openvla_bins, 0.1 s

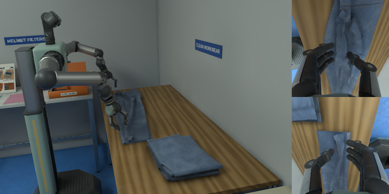R -143 162 1555, 38 85 36, -89 45 -11, 32, tips 0 -25 145, 23 24 147, 0 24 147, -23 24 147. L -287 -87 2300, 39 84 38, 91 -42 0, 32, tips 0 26 145, 23 -24 146, 0 -24 147, -23 -24 147. Base. Camera 1558, -5 -95 -32

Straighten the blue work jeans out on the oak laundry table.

133 130 130 125 125 140 69 128 127 128 128 128 128 128 128 128 128 128 128 135 133 123 125 122 140 71 128 128 128 128 128 128 128 127 128 128 128 128 128 128 128
